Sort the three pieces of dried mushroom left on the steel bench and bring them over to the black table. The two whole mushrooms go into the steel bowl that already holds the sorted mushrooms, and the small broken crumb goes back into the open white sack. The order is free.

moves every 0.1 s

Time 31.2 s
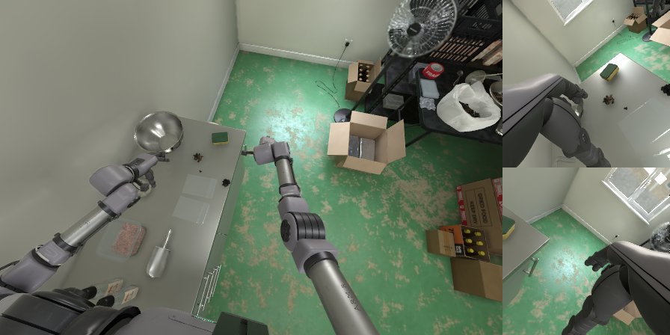C569 R517705349500600500524500597096t515488623i526605624m505606625r484606622l460602603e535624252 L408677313500600500475500403096t515512623i526395624m505394625r484394622l460398603e369613216

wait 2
Rr501490501l500498501
Rr504458494l505476507
Rr505437467l511447495
Rr503451447l512441467
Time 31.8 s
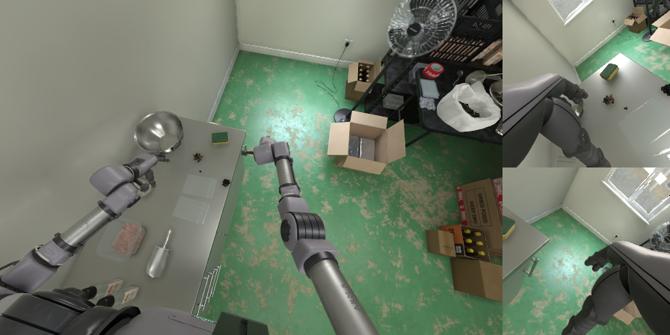C569 R517705348500600500524500597096t515488623i526605624m505606625r488560612l467572609e535624252 L408677313500600500475500403096t515512623i526395624m505394625r484394622l460398603e369613216

Rr501480455l507464454
Rl501491467
Rr500501493l499502486
Rr500500498l500501494
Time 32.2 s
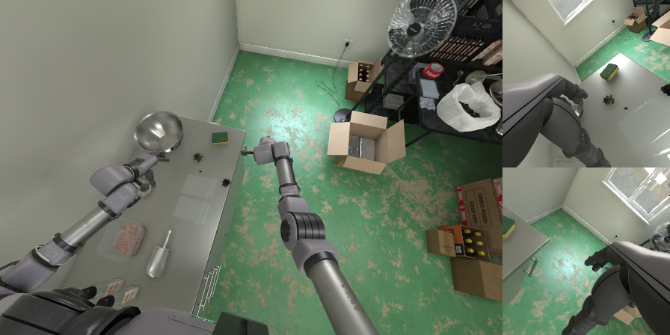C569 R517705348500600500524500597096t515488623i526605624m505606625r489540567l473537563e535624252 L408677313500600500475500403096t515512623i526395624m505394625r484394622l460398603e369613216

Lm500502500
Lm500519499r501511501l500502501
Lm500544485r504542494l505524507
Lm500554462r505562467l511553495
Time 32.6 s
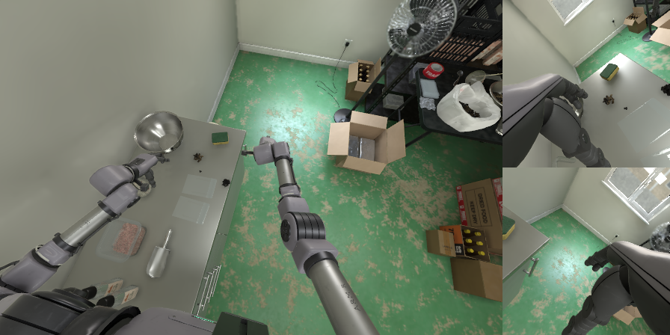C569 R517705348500600500524500597096t515488623i526605624m505606625r489540566l473537560e535624252 L408677313500600500475500403091t515512623i526395624m505418622r486412622l462406607e369613216

Li500501500m500539457r503548448l512559467
Lm500516471r501520459l507536454
Lm500504488r500503478l501509467
Li500499500m500501494r500500492l499498486
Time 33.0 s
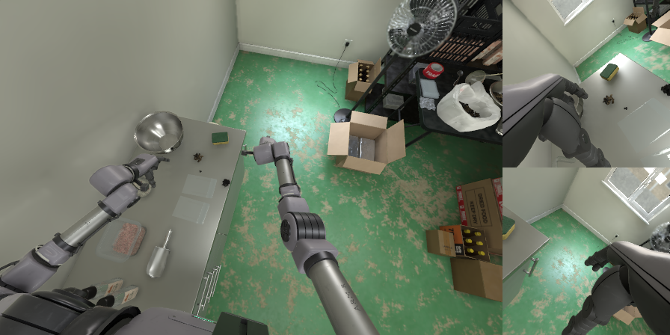C569 R517705348500600500524500597096t515488623i526605624m505606625r489540566l473537560e535624252 L408677313500600500475500403071t515512623i526396625m505456579r489460570l473464566e369613216

Lm500500495l500499494
R501500500
R503501502502500500500
R508502505505501499500
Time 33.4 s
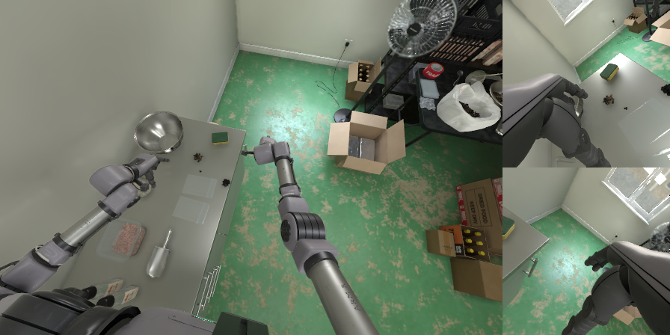C569 R517705349500600501524499597096t515488623i526605624m505606625r489540566l473537560e535624252 L408677313500600500475500403072t515512623i526395625m505456574r489460567l473463560e369613216

R514502507508501498500
R519502509511501497500
R524502510514500497500
R526501512517499496500
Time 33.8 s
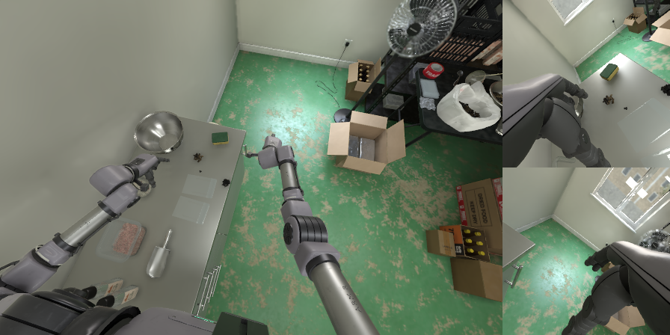C569 R524706353503599516525484595096t515488623i526605624m505606625r489540566l473537560e537627250 L408677313500600500475500403072t515512623i526395625m505456574r489460567l473463560e369613216

R528500510519497496500
R527498508521495496500
R526497504522492497500
R522492501523488497500
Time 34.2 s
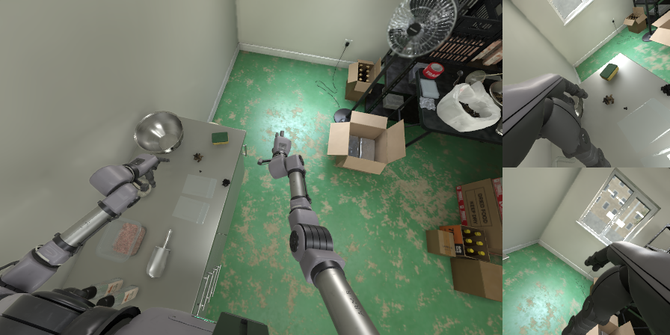C569 R536705358506590544517456588096t515488623i526605624m505606625r489540566l473537560e542632244 L408677313500600500475500403072t515512623i526395625m505456574r489460567l473463560e369613216

R521481500525485495500e514517478
R516469497526481494500
R510462491525475492500
R505465480521471490500
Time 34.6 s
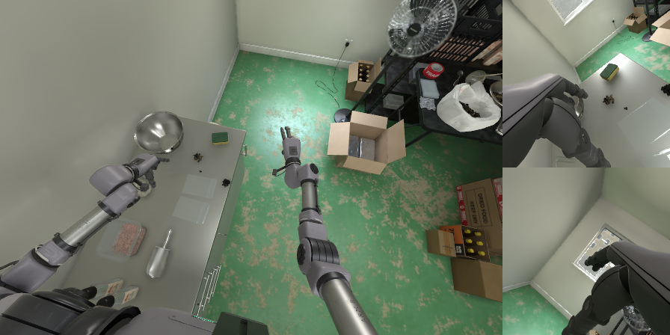C569 R542693357497568573490427568096t515488623i526605624m505606625r489540566l473537560e548639234 L408677313500600500475500403072t515512623i526395625m505456574r489460567l473463560e369612216

R500474468515468489500
R497484457508466488500
R499495447501465485500
R503506441494468484500
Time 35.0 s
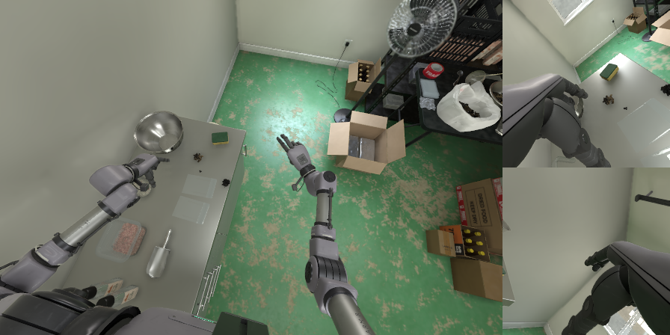C569 R541686341473561574449425543096t515488623i526605624m505606625r489540566l473537560e554645222 L408677313500600500475500403072t515512623i526395625m505456574r489460567l473463560e369612216

R509513436488470483500
R516516433483474482500
R523516434480478481500
R528515436478483481500
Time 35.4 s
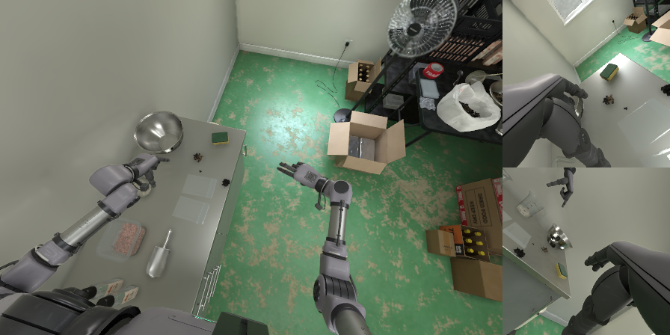C569 R547693312468583546419451532096t515488623i526605624m505606625r489540566l473537560e559648210 L408677313500600500475500403072t515512623i526395625m505456574r489460567l473463560e369612216

R530511441478487482500
R531507446479491482500
R530503453481494484500
R527501460484496486500
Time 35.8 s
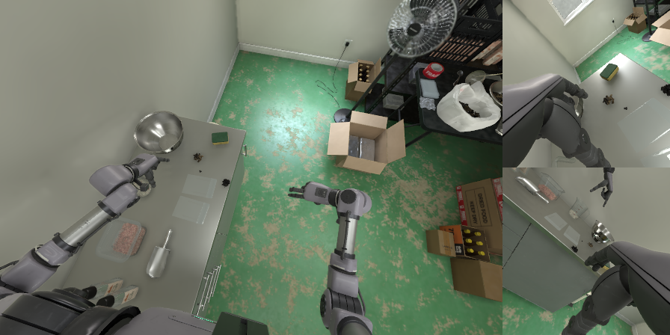C569 R560697288487598515406483529096t515488623i526605624m505606625r489540566l473537560e563649201 L408677313500600500475500403072t515512623i526395625m505456574r489460567l473463560e369612216

R522498469487498489500
R516498477490499492500
R510498486494499495500
R504499494497500497500
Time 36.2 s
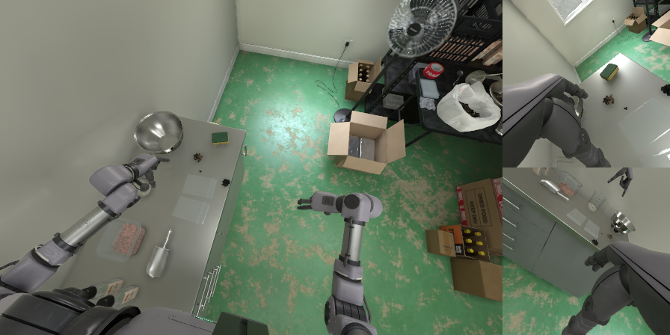C569 R568696276499600501404499529096t515488623i526605624m505606625r489540566l473537560e565649198 L408677313500600500475500403072t515512623i526395625m505456574r489460567l473463560e369612216

R500499499499500499500
hold
hold
Rt500501500i500499500m500499500 L501501500500502500500t500499500i500501500
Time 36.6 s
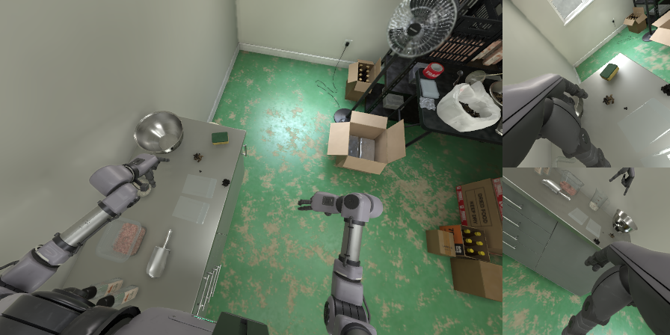C569 R568696276500600500404500529096t515488623i526605624m505606625r489540566l473537560e564649198 L408677313500600500475500403072t515512623i526395625m505456574r489460567l473463560e369612216

Rt500504501i500496501m500496500 L503503499500506500500t500496501i500504501
Rt500507501i499493501m500493500 L505505499500511500500t500493501i499507501
Rt500509501i499491501m500490500 L507507499500514500500t500491501i499509501
Rt500510500i499491500m500489500 L509509499500517500500t500490500i499510500
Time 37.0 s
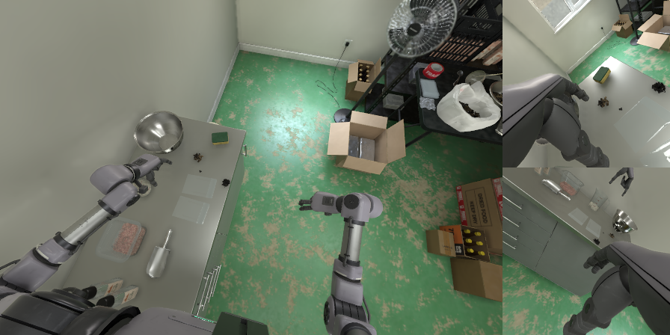C569 R568696276500600500404500529088t515495624i525597626m505599625r489540566l473537560e564649198 L410679312500600500462500407060t515505624i525403626m505456574r489460567l473463560e369613217

Rt500510500i499491500m500489500 L510510498500518500500t500490498i499510497
Rt500510500i499491500m500490500 L510510498500519500500t500490492i499510492
Rt500510500i500496500m500495500r500500499l500500499 L510509498500519500500t500490488i499509488
Rt500502500i500501500m500499500r500500499l500501500 L509509498500519500500t500490487i499509488
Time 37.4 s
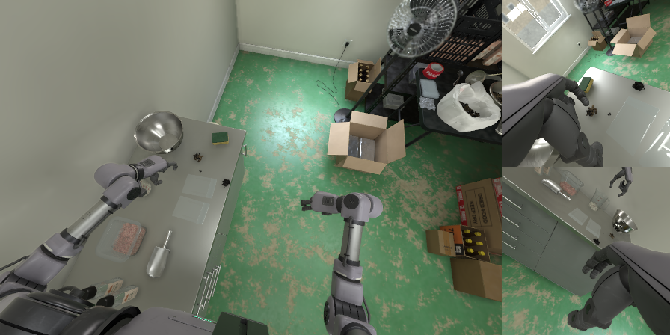C569 R568696276500600500404500529063t515508624i524587626m505586625r489540566l473537559e564649198 L414683312500600500439500421038t515490617i524418618m505456574r489460567l473463560e372617218

Rt500501500i500499500m500498500r500501500 L509509498500519500500t500490491i499509492
Rt500507500i500497500m500496500r500501500 L510509498500519500500t500490496i499509496
Rt501520499i499491500m500491499r500500498l500500498 L510509499499519500500t500490499i499510499
Rt500498500i500500499m500501500r500499500l500499500 L509509499499519500500t500495500i499505500
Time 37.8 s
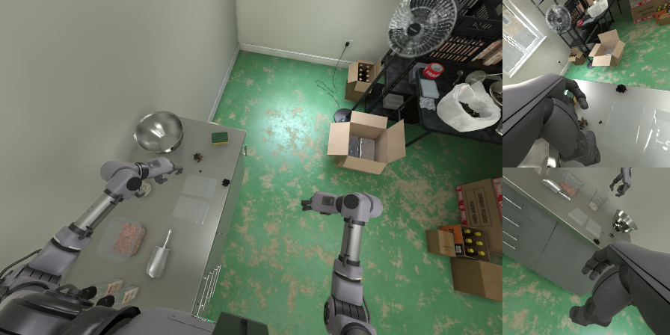C569 R568696276500600500404500529050t515517624i524583626m505582625r489541565l473538559e564649198 L418687311499600500420500440020t515478609i523430610m505456574r489460567l473463560e376622222

Rt500493500i500501500m500502500 L509509498500519500500i500504500
Rt499489500m500504500 L509510498500519500500i500502500
L510510498500519500500t500499500
Rm500501500 L510509499500519499500t500497500
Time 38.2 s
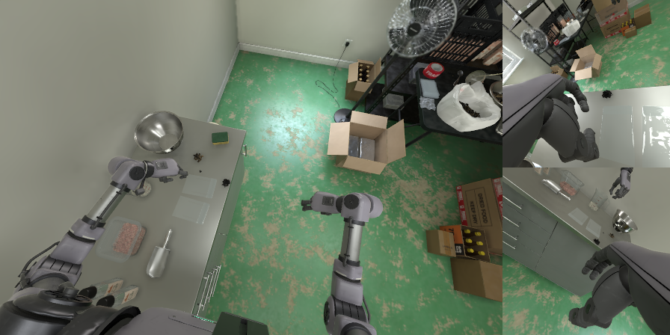C569 R568696276500600500404500529060t515510624i524585626m505584625r489540566l473537560e564649198 L422692310500600500407500464015t515475609i523434610m505456574r489460567l473463560e382628226

L510509498500519500500t500498499i500504499r500500499l500500499
L509509498500518500500t500500499i500501500l500499500
L509509498500517500500t500499499i500501499
L506506499500512500500t500499500i500498500
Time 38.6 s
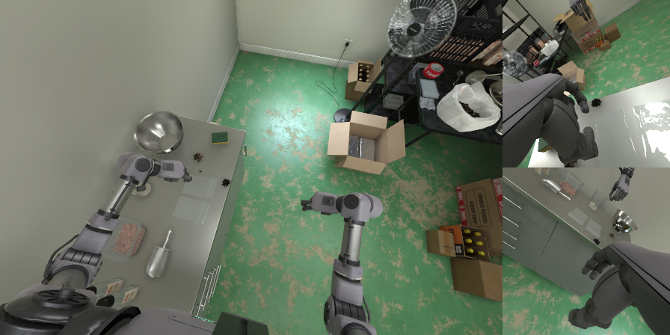C569 R568696276500600500404500529060t515509624i524584626m505585625r489540566l473537560e564649198 L426695309500600501401500490012t516474608i522436609m505456574r489460566l473462560e390633231

L504504500499508500500
Ll500501500
hold
hold
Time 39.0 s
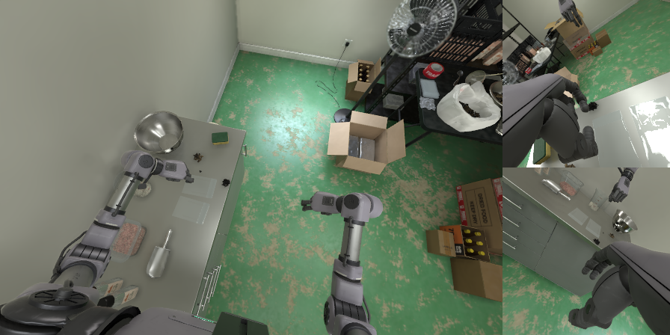C569 R568696276500600500404500529060t515509624i524584626m505585625r489540566l473537560e564649198 L427696309500600500400500497012t516473608i523435609m505456574r489460566l473463560e393635233

hold
B502500504
B505500512
B509499521
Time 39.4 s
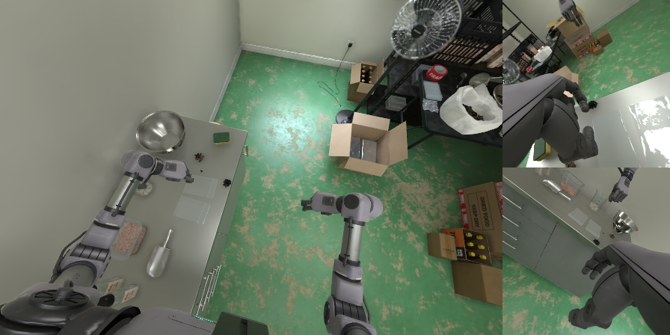C569 R568696276500600500404500529060t515509624i524584626m505585625r489540566l473537560e564649197 L427696309500600500400500497012t516473608i523435609m505456574r489460566l473463560e393635233

B512499530
B516499539
L500500500 B519500546
B522500553
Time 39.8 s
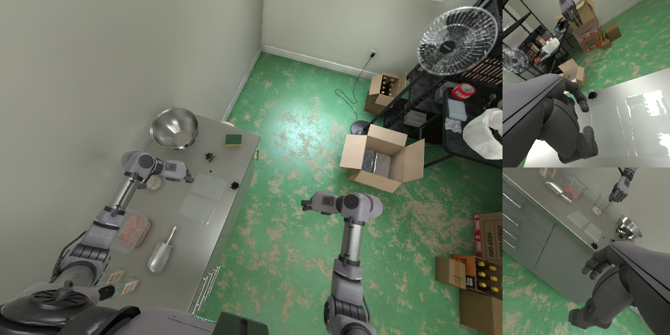C569 R568696276500600500404500529060t515509624i524584626m505585625r489540566l473537560e564649195 L427696309500600500400500497012t516473608i523435609m505456574r489460566l473463560e393635234

B525500561
B528499566
B530500573
B532500577
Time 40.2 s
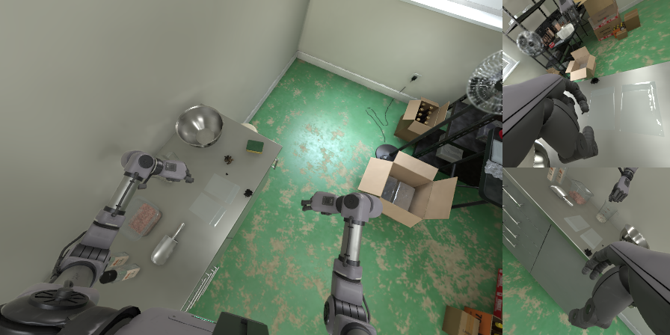C569 R568696276500600500404500529060t515509624i524584626m505585625r489540566l473537560e564649194 L427696309501600500400501497012t516473608i523435609m505456574r489460566l473463560e393635234

B533500581
B534500582
B536500586
B536500586
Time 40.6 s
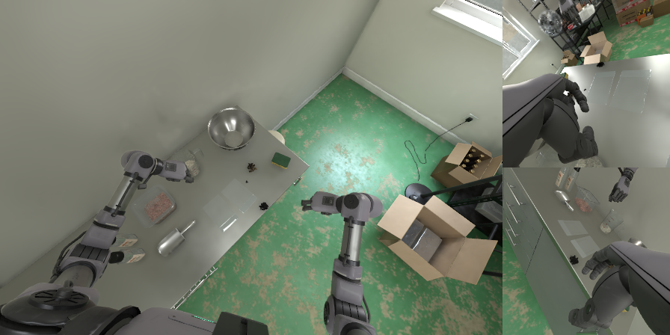C569 R568696276500600500404500529060t515509624i524584626m505585625r489540566l473537560e563649194 L427696309501600500400501496012t516473608i523435609m505456574r489460566l473463560e393635234

B535500585
B534501583
B534501582
R500500500 B533500580
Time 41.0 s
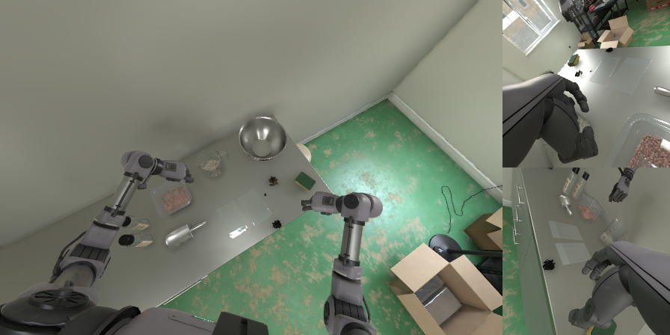C569 R568696276500600500404500529060t515509624i524584626m505585625r489540566l473537560e564649194 L427696309501600500400501497012t516473608i523435609m505456574r489460566l473463560e393635234

B531499576
B529500571
B527500565
B525500559
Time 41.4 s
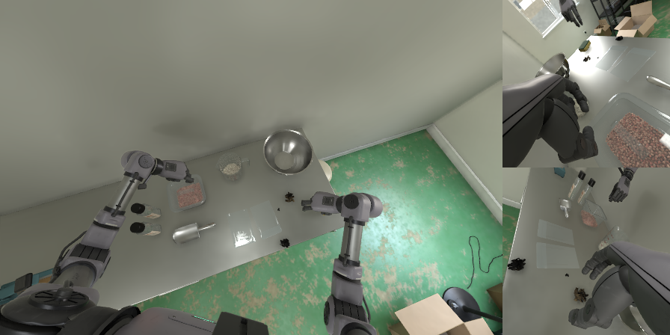C569 R568696276500600500404500529060t515509624i524584626m505585625r489540566l473537560e564649195 L427696309501600500400501497012t516473608i523435609m505456574r489460566l473463560e393635234

B523499554
B519499547
B516499539
B512500530
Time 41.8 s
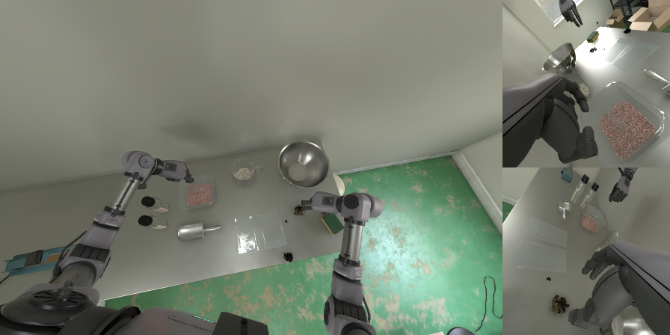C569 R568696276500600500404500529060t515509624i524584626m505585625r489540566l473537560e564649197 L427696309500600500400500497012t516473608i523435609m505456574r489460566l473463560e393635233

B509500521
B505500512
hold
hold
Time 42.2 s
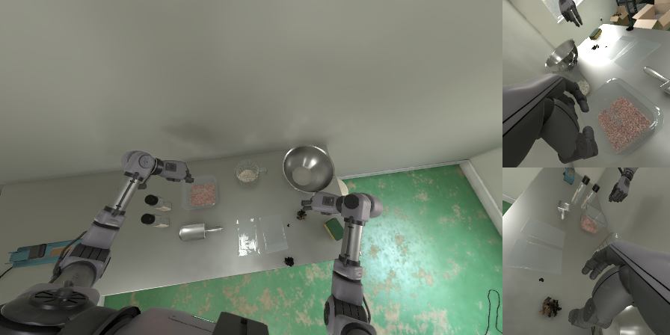C569 R568696276500600500404500529060t515509624i524584626m505585625r489540566l473537560e564649198 L427696309500600500400500497012t516473608i523435609m505456574r489460566l473463560e393635233

hold
hold
R501506501
R502514502
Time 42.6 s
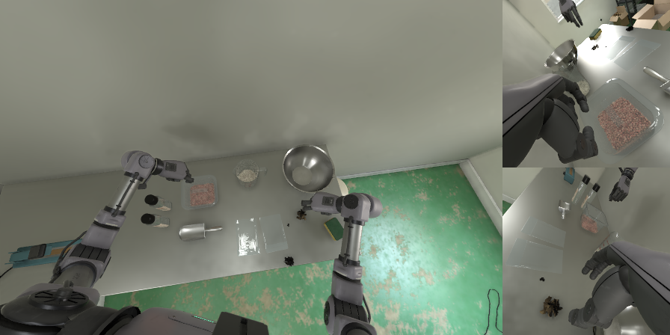C569 R568698276500600500404500529060t515509624i524584626m505585625r489540566l473537560e564649198 L427696309500600500400500497012t516473608i523435609m505456574r489460566l473463560e393635233

R503527503
R505537504
R506545505
R507547506
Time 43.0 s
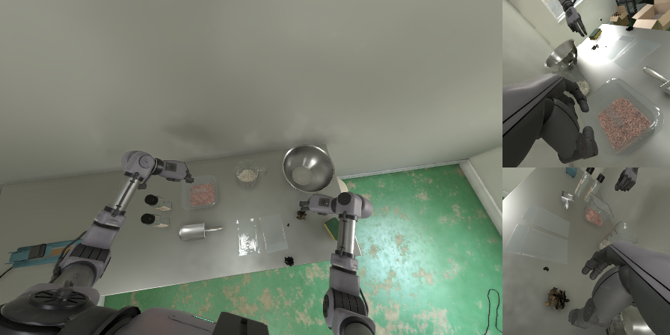C569 R570714278500600499404500529060t515509624i524584626m505585625r489540566l473537560e564649202 L427696309500600500400500497012t516473608i523435609m505456574r489460566l473463560e393635233

R506546506
R506542505
R504532504
R503520502
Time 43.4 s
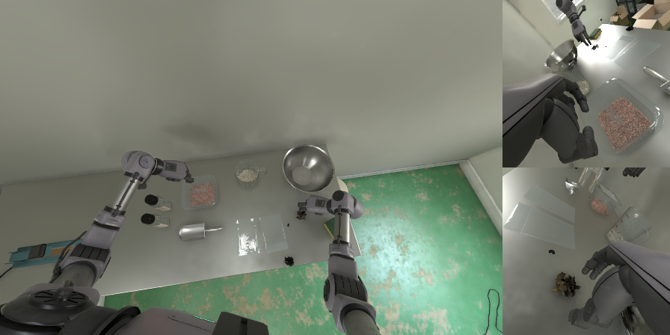C569 R573730280500600500404500529060t515509624i524584626m505585625r489540566l473537560e565647212 L427696309500600500400500497012t516473608i523435609m505456574r489460566l473463560e393635233

R501510501
hold
R500500500500499500500
hold
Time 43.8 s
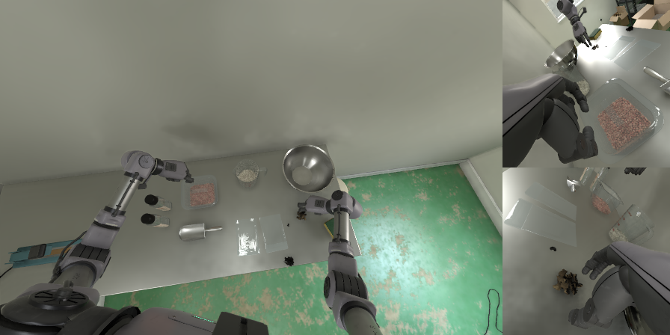C569 R573731280500600500404500528060t515509624i524584626m505585625r489540566l473537560e565646214 L427696309500600500400500497012t516473608i523435609m505456574r489460566l473463560e393635233

hold
R495502496t500498500i500502500m500502500
R489506493t500496500i500504500m500504500
R485511491
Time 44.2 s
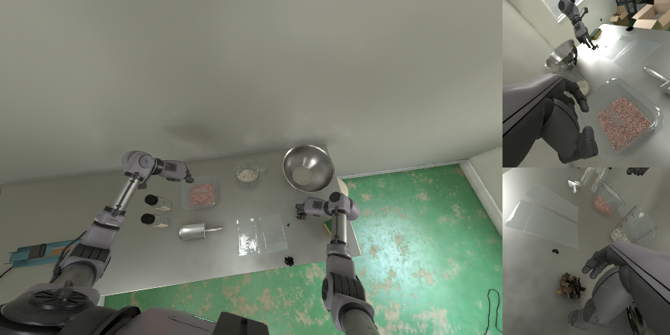C569 R570733278500600500404500528066t515506624i524587626m505587625r489540566l473537560e564647212 L427696309500600500400500497012t516473608i523435609m505456574r489460566l473463560e393635233

R487514492
R492515494
R496514497
R500508501
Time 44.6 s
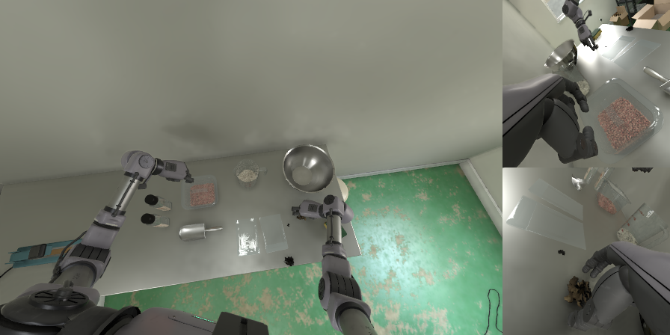C569 R567739276500600500404500528068t515505624i524588626m505589625r489540566l473537560e562647213 L427696309500600500400500497012t516473608i523435609m505456574r489460566l473463560e393635233

hold
hold
hold
R500501500
R500504500
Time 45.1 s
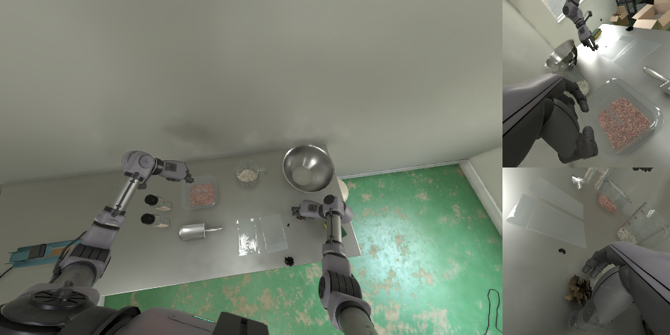C569 R567739276500600500404500528068t515505624i524588626m505589625r489540566l473537560e562647213 L427696309500600500400500497012t516473608i523435609m505456574r489460566l473463560e393635233

R500506500
R500506500
R500506500
R500500500
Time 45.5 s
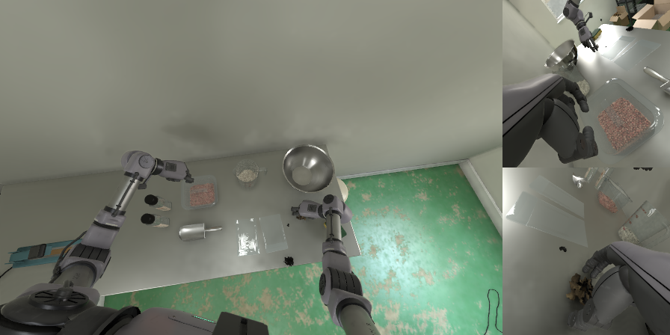C569 R567741277499600500404500528068t515505624i524588626m505588625r489540566l473537560e562646215 L427696309500600500400500497012t516473608i523435609m505456574r489460566l473463560e393635233

hold
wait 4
Rt500502500m500499501
R500500499t500505500i500497499m500495500
Rt500506500i500496500m500495500
